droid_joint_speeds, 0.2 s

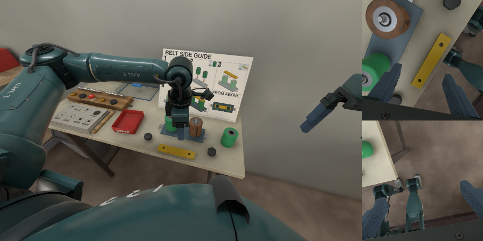R joints 119 63 -96 116 -69 102 -125, 373 -266 248, -1 0 -100, 0 -100 0, 110. L joints 95 36 -93 116 -86 88 5, 387 103 121, 0 -1 -100, -96 -27 0, 64. Torso joints 390. Base. Head 16 46. Camera 106 22 468, 67 19 -72, 27 -96 0

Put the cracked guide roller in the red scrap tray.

[0.01, 0.00, 0.00, 0.01, 0.00, 0.00, 0.01, 0.00, 0.16, -0.46, -0.02, -0.84, 0.16, 0.05, 0.34, 0.27, -0.001, 0.000, 0.000, 0.00, 0.00, 0.00]
